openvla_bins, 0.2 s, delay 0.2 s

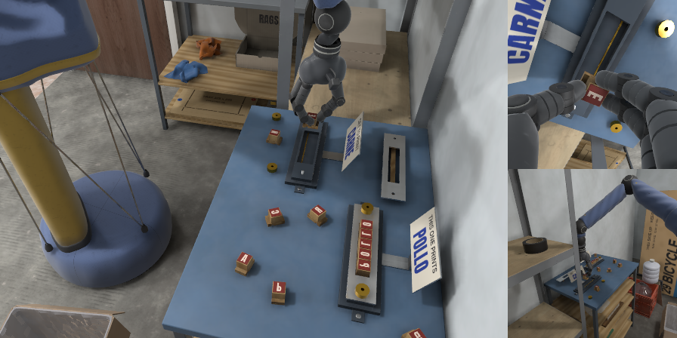R 155 -137 1073, -5 71 70, -99 8 -15, 13, tips 0 -19 175, 15 13 175, -15 22 178. Base. Camera 761, -1 -71 -70

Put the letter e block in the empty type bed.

128 133 133 129 128 127 1 128 128 128 128 128 128 128 128 128 128 128 128
